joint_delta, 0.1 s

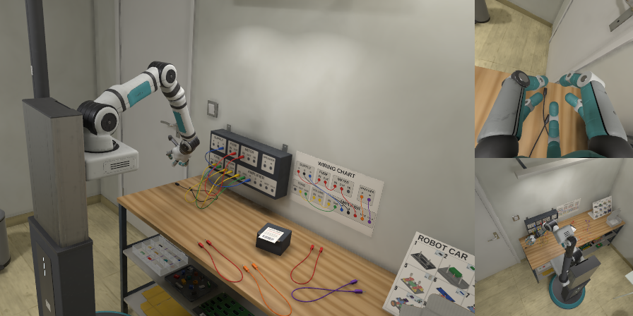R joints -14 61 92 -84 -42 146, 648 318 942, 22 74 -63, 83 -49 -28, 42, tips 0 -29 147, 28 -9 146, 17 24 146, -17 24 146, -27 -9 147. Torso joints 844. Base. Camera -532 -1284 1688, 68 65 -34, 72 -69 9

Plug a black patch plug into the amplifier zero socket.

R484538438396513544499t500500499i499500500m500500500r500500500l500500500 B500500500
